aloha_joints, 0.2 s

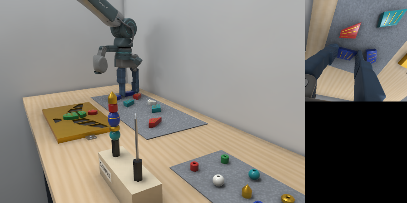R joints -3 61 64 1 59 -81, 722 35 18, -6 1 -100, -99 12 6, 47. Torso joints 224. Base. Camera 84 -739 269, 69 67 -28, 69 -73 -2
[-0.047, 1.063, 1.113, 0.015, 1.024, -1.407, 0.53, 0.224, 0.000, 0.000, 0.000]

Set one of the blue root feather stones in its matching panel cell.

[-0.046, 1.043, 1.125, 0.017, 1.034, -1.378, 0.45, 0.224, 0.000, 0.000, 0.000]
